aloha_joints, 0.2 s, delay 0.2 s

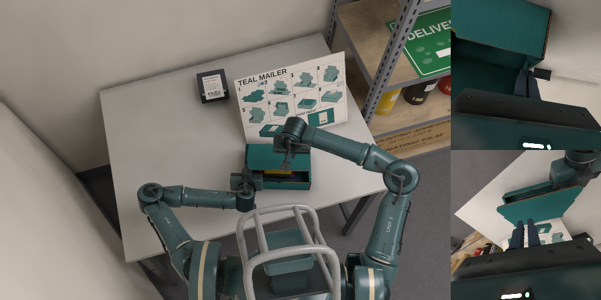R joints 123 14 -102 88 -64 86 -111, 454 -10 1073, 12 1 -99, -1 100 0, 9. L joints 76 43 -96 131 16 -88 96, 476 133 903, 82 3 -57, -4 100 -2, 2. Torso joints 338. Base. Camera -157 45 2324, 44 11 -89, 9 -99 -8
[1.318, 0.748, -1.670, 2.285, 0.285, -1.544, 1.667, 0.02, 2.148, 0.249, -1.786, 1.528, -1.120, 1.500, -1.937, 0.08, 0.338, 0.000, 0.000, 0.000]

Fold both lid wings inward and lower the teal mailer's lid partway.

[1.319, 0.746, -1.666, 2.276, 0.304, -1.543, 1.664, 0.00, 2.098, 0.225, -1.815, 1.554, -1.157, 1.434, -1.898, 0.09, 0.337, 0.000, 0.000, 0.000]
